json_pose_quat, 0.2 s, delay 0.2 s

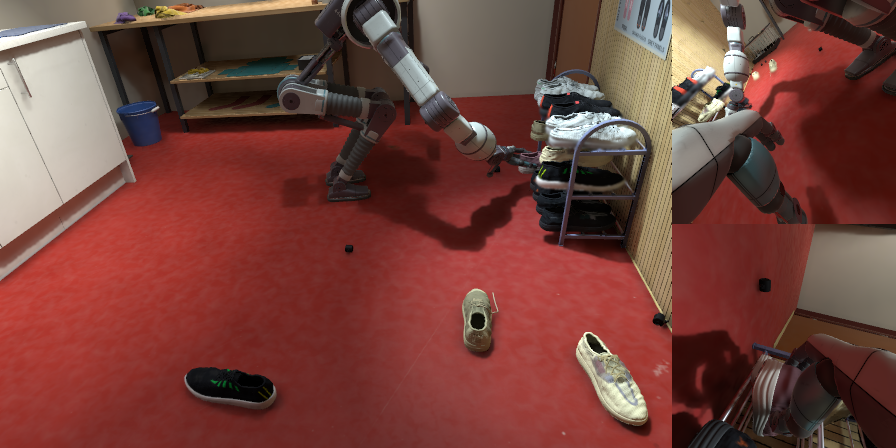R 859 -244 142, 91 -18 -38, 19 98 1, 57, tips 20 20 153, 30 97 154, 6 97 155. L 474 249 249, 10 0 -99, 0 100 0, 108, tips 22 6 154, 30 -122 155, 6 -122 154. Base. Camera -53 -2211 1109, -1 86 -51, 99 -5 -11
{"right": {"position": [0.859, -0.244, 0.142], "rotation": [0.556, 0.084, 0.826, -0.050], "gripper": 0.057, "thumb": [0.020, 0.020, 0.153], "index": [0.030, 0.097, 0.154], "middle": [0.006, 0.097, 0.155]}, "left": {"position": [0.474, 0.249, 0.249], "rotation": [0.052, 0.001, 0.999, 0.001], "gripper": 0.108, "thumb": [0.022, 0.006, 0.154], "index": [0.030, -0.122, 0.155], "middle": [0.006, -0.122, 0.154]}, "base": [0.000, 0.000, 0.000]}

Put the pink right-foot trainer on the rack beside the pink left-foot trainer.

{"right": {"position": [0.915, -0.258, 0.135], "rotation": [0.545, 0.083, 0.833, -0.050], "gripper": 0.042, "thumb": [0.022, 0.040, 0.150], "index": [0.030, 0.084, 0.153], "middle": [0.006, 0.090, 0.154]}, "left": {"middle": [0.006, -0.123, 0.154]}}
